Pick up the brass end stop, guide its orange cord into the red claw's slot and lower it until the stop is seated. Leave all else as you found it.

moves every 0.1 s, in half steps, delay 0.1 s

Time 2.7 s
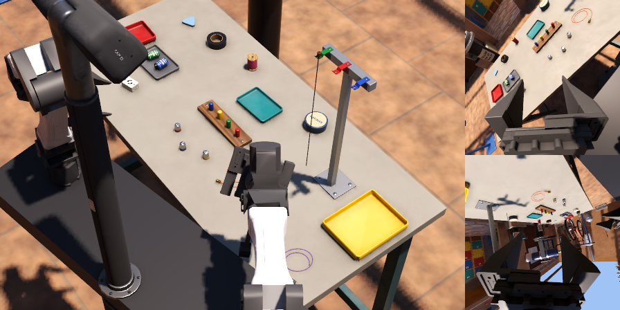C550 R509821499489560579407466513075 L431828574576558531507540409075

hold
L511502495499504501500
L527508485493508504495
L553516472487516507500
L576524459481522509493
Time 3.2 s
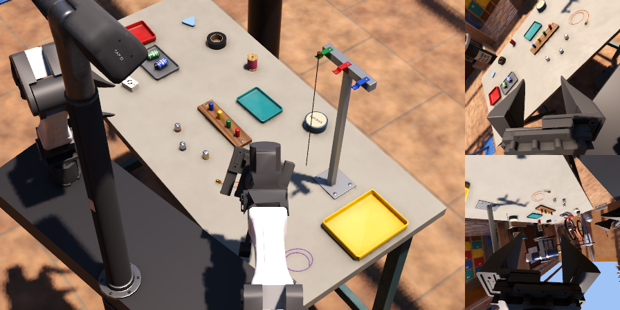C550 R509821499489560579407466513075 L435829572576560527503538408070

L592528449480526513500
L597528448478528515489
L595530449480528516500
L594534451482528519487
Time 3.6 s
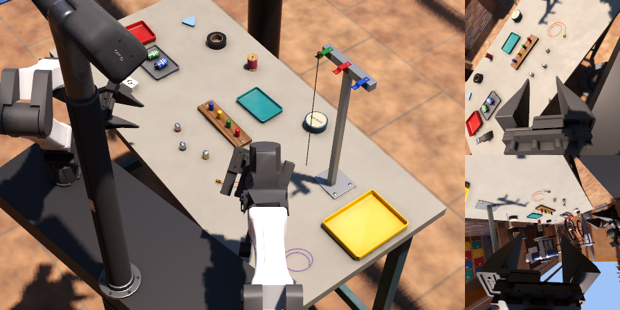C550 R509821499489560579407466513075 L451834563573568505483525405052

L591538454485528522500
L588540456489528524488
L586544458492528527500
L589550458495530527491
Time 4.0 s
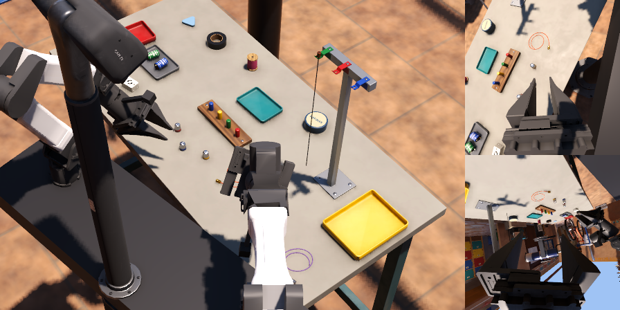C550 R509821499489560579407466513075 L467841554561578485463512408027

L586556458498530530500
L581560457502530528500
L573560464506528527500
L567556473509526522500
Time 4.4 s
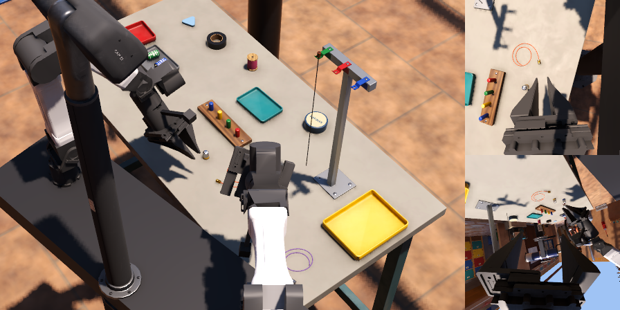C550 R509821499489560579407466513075 L484853545538588473441501419018

L553550481509520516500
L536542488508514512500
L523528495507506507500
L513514499
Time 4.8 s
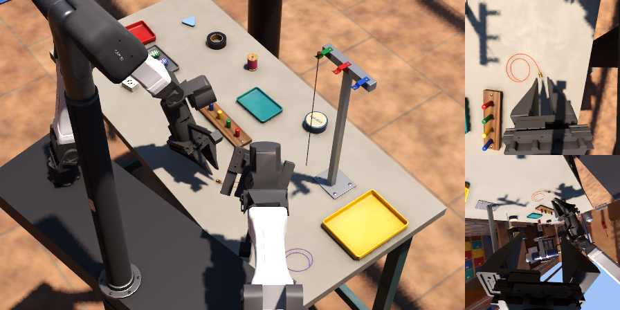C550 R509821499489560579407466513075 L491860542528592473432500427018

hold
hold
L501502501499498501500
L501516504497496503500
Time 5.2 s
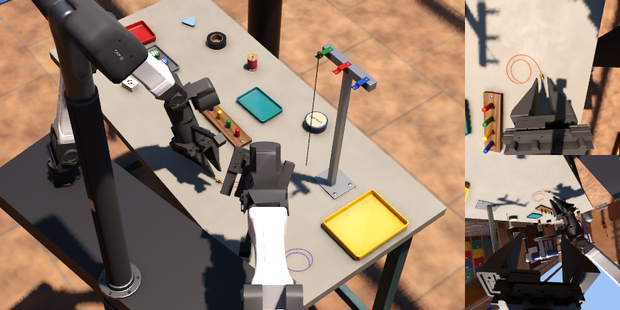C550 R509821499489560579407466513075 L492861542527593474432500427018

L501528507494494503500
L501534507494494503500
L501534507494494503500
L500530503496496501500
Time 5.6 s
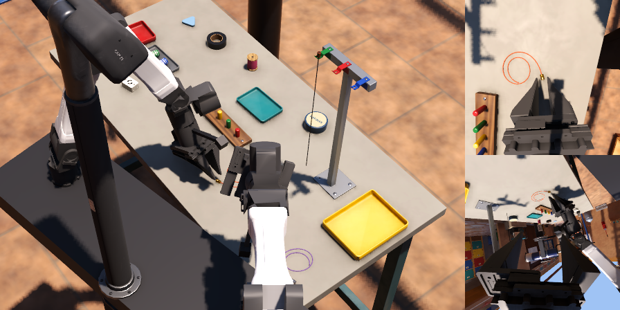C550 R509821499489560579407466513075 L492866543527592473434497425018

L500522500
L500512500
hold
hold
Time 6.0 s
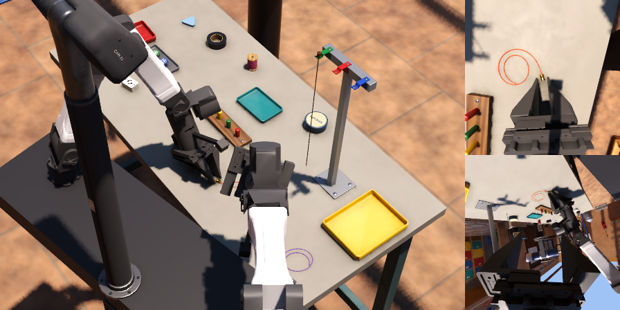C550 R509821499489560579407466513075 L492869543527592471435495424018

L501504501500500500489
hold
hold
hold
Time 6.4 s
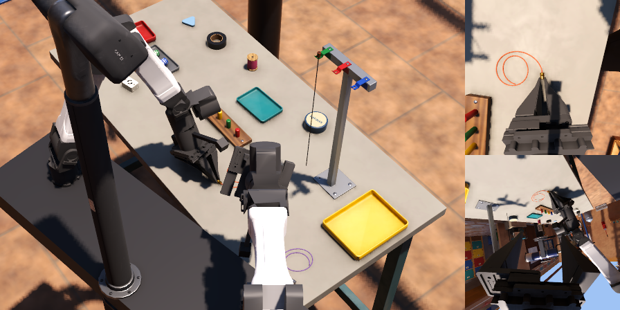C550 R509821499489560579407466513075 L492869543526592470435494424007

L503494506507502499500
L503480506511506498500
L504452504523514495500
L508426500534524493500
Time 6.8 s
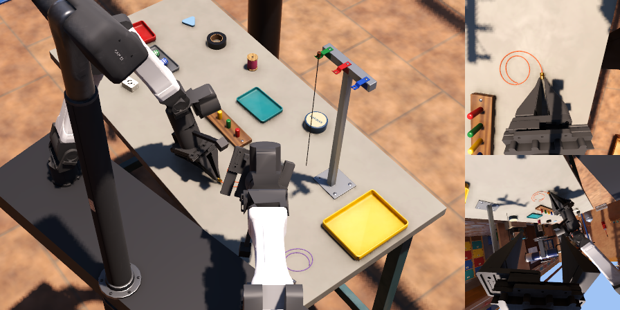C550 R509821499489560579407466513075 L492867543527593473433498426007

L514408498543532490500
L514402495548536490500
L517398492548538490500
L519398491548538490500
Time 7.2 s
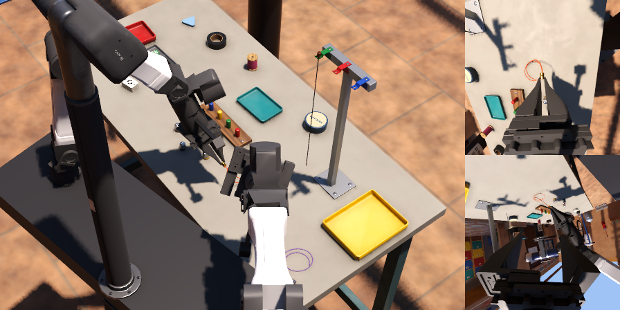C550 R509821499489560579407466513075 L495850543530595494420522444007

L523396489548538490500
L524398491548536490500
L529402490548536490500
L531402490550538489500
